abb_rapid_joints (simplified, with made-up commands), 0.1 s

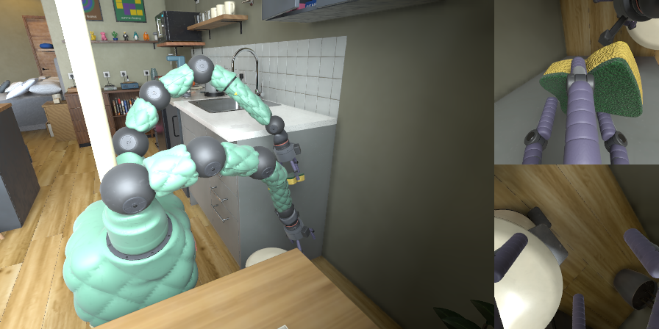R joints -9 79 24 54 88 -23 4, 662 14 434, 43 -1 -90, 90 -4 43, 102. L joints -5 34 19 85 139 -26 152, 657 120 740, 37 -7 -93, -84 -46 -30, 52. Torso joints 41. Camera 90 -777 1227, 33 86 -38, 93 -37 -2
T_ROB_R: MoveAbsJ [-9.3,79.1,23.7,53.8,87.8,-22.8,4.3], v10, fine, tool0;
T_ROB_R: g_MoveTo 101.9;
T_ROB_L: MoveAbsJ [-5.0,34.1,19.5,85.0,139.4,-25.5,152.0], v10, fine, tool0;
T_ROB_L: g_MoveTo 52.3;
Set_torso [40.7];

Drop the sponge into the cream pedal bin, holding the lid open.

T_ROB_R: MoveAbsJ [-9.2,79.4,23.6,53.6,87.8,-22.8,4.3], v20, fine, tool0;
T_ROB_R: g_MoveTo 102.0;
T_ROB_L: MoveAbsJ [-5.0,34.2,19.5,85.0,139.4,-25.5,152.0], v10, fine, tool0;
T_ROB_L: g_MoveTo 50.2;
